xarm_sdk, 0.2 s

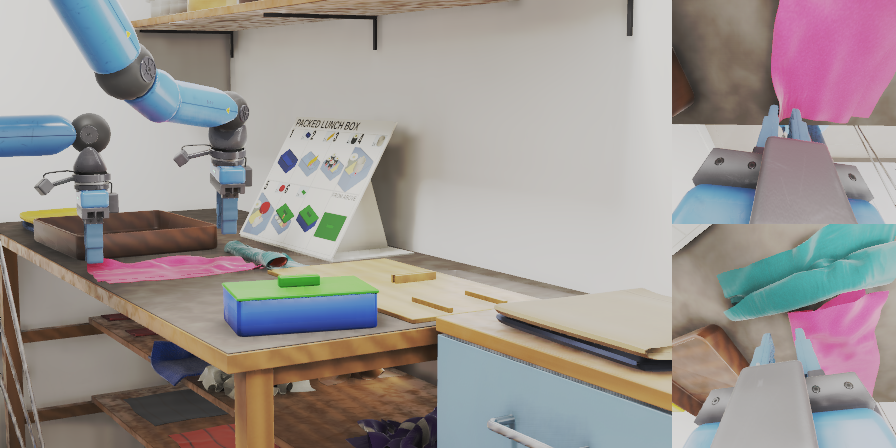R 565 91 70, 4 15 -99, -26 -95 -16, 32. L 305 120 30, 0 0 -100, -26 -97 0, 18. Base. Camera -421 -1776 344, 55 83 -13, 83 -55 -1
right.set_servo_cartesian([564.6, 91.2, 70.0, -170.8, 0.0, -15.4])
right.set_gripper_position(290)
left.set_servo_cartesian([305.5, 119.8, 30.2, 179.9, 0.0, -15.0])
left.set_gripper_position(163)
base.move(0.0, 0.0, 0.0)

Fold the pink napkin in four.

right.set_servo_cartesian([564.6, 91.2, 70.1, -170.8, 0.0, -15.4])
left.set_servo_cartesian([303.2, 116.1, 40.8, 179.9, 0.0, -16.8])
left.set_gripper_position(271)
base.move(0.0, -0.1, 0.0)
